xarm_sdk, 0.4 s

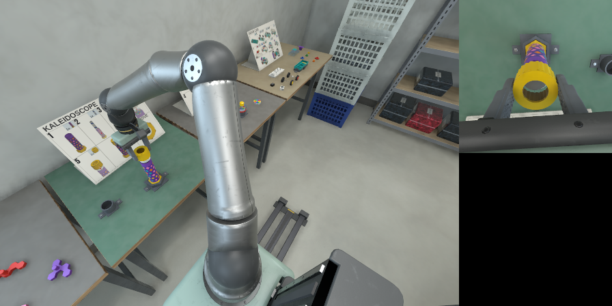R 539 -81 1001, 0 0 -100, -8 100 0, 51. Base. Camera -19 89 1537, 41 -52 -75, -79 -62 0
arm.set_servo_cartesian([538.7, -81.0, 1001.0, -179.9, 0.2, -175.4])
arm.set_gripper_position(396)
base.move(0.0, 0.0, 0.0)

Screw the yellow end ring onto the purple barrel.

arm.set_servo_cartesian([539.9, -81.7, 999.0, -180.0, 0.3, -175.5])
arm.set_gripper_position(349)
